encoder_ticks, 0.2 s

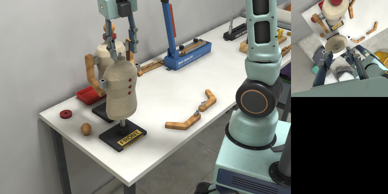R joints 10 6 18 93 -9 84 44, 442 8 356, -3 -13 -99, -58 -80 12, 56. Torso joints 284. Camera 28 842 799, 31 -77 -55, -92 -38 1
2162,2118,2247,3104,1946,3003,2554,56,284

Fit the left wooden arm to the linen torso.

2152,2134,2259,3097,1931,3050,2486,56,284
